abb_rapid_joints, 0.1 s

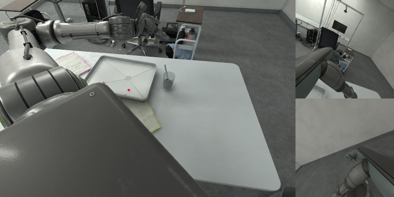R joints -9 52 106 18 -30 111, 599 -554 807, 73 50 -46, 54 -84 -4, 114, tips 18 -13 147, 25 124 148, 5 125 149, -15 125 145, -33 123 122. L joints -5 81 130 17 -58 142, 590 536 1019, 79 -35 -50, -42 -90 -4, 83, tips 18 13 147, 18 -124 147, 7 -52 89, -12 -48 79, -25 -46 72. Torso joints 655. Camera 101 57 1376, 39 47 -79, 77 -64 0
T_ROB_R: MoveAbsJ [-9.1,51.9,106.4,18.4,-29.7,110.7], vmax, fine, tool0;
T_ROB_R: g_MoveTo 114.2;
T_ROB_R: Set_thumb [17.7,-12.6,147.0];
T_ROB_R: Set_index [25.1,124.1,148.4];
T_ROB_R: Set_middle [4.7,124.6,149.1];
T_ROB_R: Set_ring [-14.9,125.1,144.7];
T_ROB_R: Set_little [-33.4,122.9,122.4];
T_ROB_L: MoveAbsJ [-5.4,80.9,130.2,16.7,-58.2,142.5], vmax, fine, tool0;
T_ROB_L: g_MoveTo 82.9;
T_ROB_L: Set_thumb [18.0,12.9,146.9];
T_ROB_L: Set_index [18.0,-123.7,147.4];
T_ROB_L: Set_middle [7.1,-52.0,88.7];
T_ROB_L: Set_ring [-11.9,-47.6,78.8];
T_ROB_L: Set_little [-25.2,-46.5,72.0];
Set_torso [654.5];

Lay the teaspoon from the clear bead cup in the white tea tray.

T_ROB_L: MoveAbsJ [-7.0,82.7,131.0,19.9,-59.9,144.1], vmax, fine, tool0;
T_ROB_L: g_MoveTo 73.1;
T_ROB_L: Set_thumb [18.0,6.8,147.9];
T_ROB_L: Set_index [18.0,-111.1,149.1];
T_ROB_L: Set_middle [7.0,-52.1,88.7];
T_ROB_L: Set_ring [-12.0,-47.8,79.2];
T_ROB_L: Set_little [-25.2,-46.4,70.6];
